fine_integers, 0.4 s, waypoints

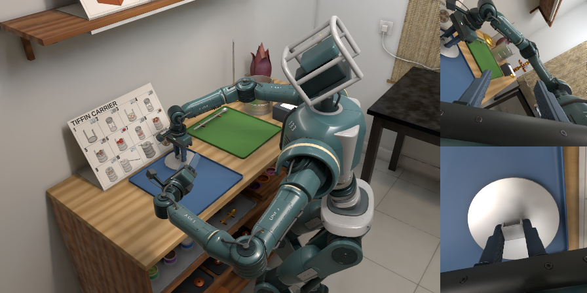R 600 -103 26, 0 0 -100, 91 -42 0, 30. L 429 194 245, 3 -100 0, -70 -2 71, 68. Base. Camera -11 1172 1050, 26 -78 -57, -95 -30 -3
60043,-10334,2573,-26435,-16943,29,2957,42940,19385,24543,14916,-5890,6305,6760,0,0,0

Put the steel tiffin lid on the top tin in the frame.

58342,-14758,7280,-27379,-15387,24,0,42943,19381,24547,14919,-5891,6305,6760,1,2,-1
